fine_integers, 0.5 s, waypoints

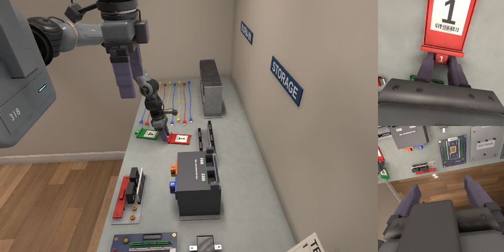R 382 -89 597, 0 0 -100, 0 -100 0, 94. L 363 469 17, 20 -4 -98, -17 -99 0, 31. Base. Camera 499 -557 806, -1 82 -58, 100 -2 -4
38151,-8852,59721,31413,-2,5,9400,36337,46902,1703,30913,-2628,3254,3141,0,0,0

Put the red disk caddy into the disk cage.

38167,-8871,59713,31414,0,4,9400,36294,46921,2609,30911,-2638,3240,1382,11,-2,-4
